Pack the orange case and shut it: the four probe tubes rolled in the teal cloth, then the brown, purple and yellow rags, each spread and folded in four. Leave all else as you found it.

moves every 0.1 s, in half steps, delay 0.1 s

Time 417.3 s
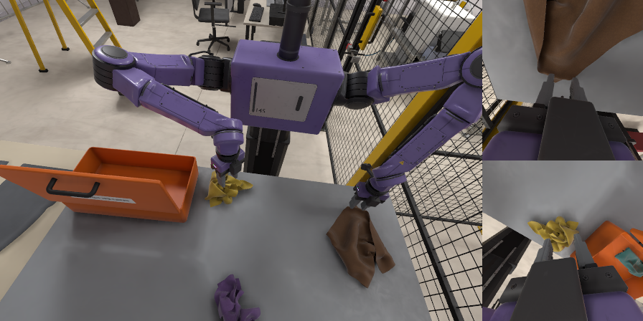C552 R497658352500600500426500433043e423579383 L623693349500600501401500513033e643559367

hold
L502502501
L502504501
L505510503498500499500
L506514505
L510520507
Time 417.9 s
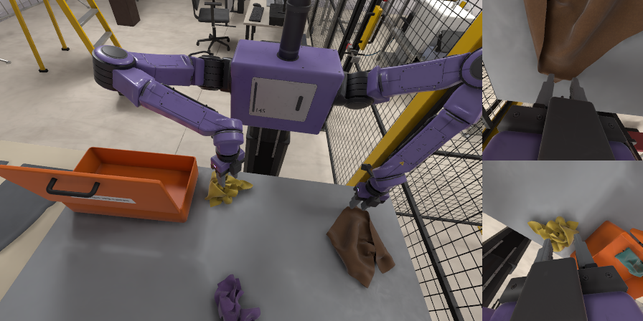C552 R497658352500600500426500433043e423579383 L624694349500600500401500514033e644560366

L512522508
L514526509
L512528508498502499500
L508526506
L503522504
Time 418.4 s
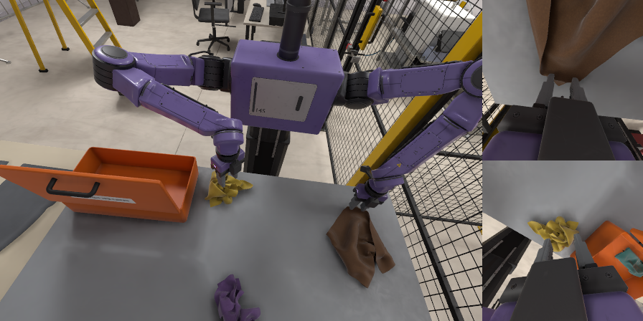C552 R497658352500600500426500433043e423579383 L626699351500600500401500514033e647564366

L502514501
L500508500
hold
hold
hold
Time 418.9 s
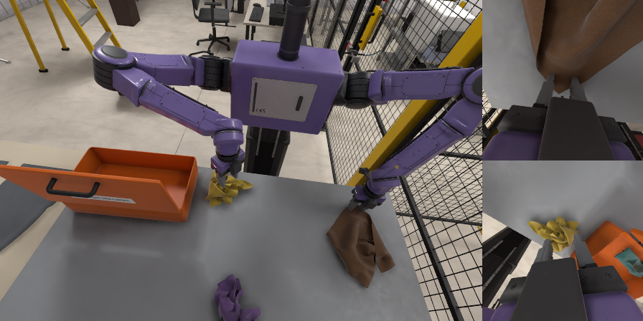C552 R497658352500600500426500433043e423579383 L626702351500600499401500514033e650568366

hold
L500502500
L500504500
L500504500
L500504500
L500504500500500500492
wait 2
